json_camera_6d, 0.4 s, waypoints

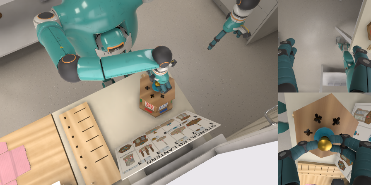R 83 -35 901, 3 37 93, 64 71 -30, 21, tips 0 -21 129, 12 17 130, -12 16 131. L 385 -239 915, 3 36 93, -88 45 -14, 126, tips 0 75 145, 12 -74 147, -12 -74 147. Base. Camera 1885, -3 -36 -93
{"right": {"position": [0.083, -0.035, 0.901], "rotation": [0.767, -0.604, 0.216, 0.641, 0.707, -0.300], "gripper": 0.021, "thumb": [0.000, -0.021, 0.129], "index": [0.012, 0.017, 0.130], "middle": [-0.012, 0.016, 0.131]}, "left": {"position": [0.385, -0.239, 0.915], "rotation": [0.472, 0.817, -0.331, -0.881, 0.451, -0.143], "gripper": 0.126, "thumb": [0.000, 0.075, 0.145], "index": [0.012, -0.074, 0.147], "middle": [-0.012, -0.074, 0.147]}, "base": [0.000, 0.000, 0.000]}

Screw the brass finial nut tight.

{"right": {"position": [0.083, -0.035, 0.901], "rotation": [0.975, 0.195, -0.109, -0.222, 0.909, -0.353], "gripper": 0.006, "thumb": [0.000, -0.018, 0.128], "index": [0.012, 0.015, 0.129], "middle": [-0.012, 0.014, 0.130]}, "left": {"position": [0.385, -0.239, 0.916], "rotation": [0.472, 0.817, -0.330, -0.881, 0.451, -0.144], "gripper": 0.126, "thumb": [0.000, 0.075, 0.145], "index": [0.012, -0.074, 0.147], "middle": [-0.012, -0.074, 0.147]}, "base": [0.000, 0.000, 0.000]}
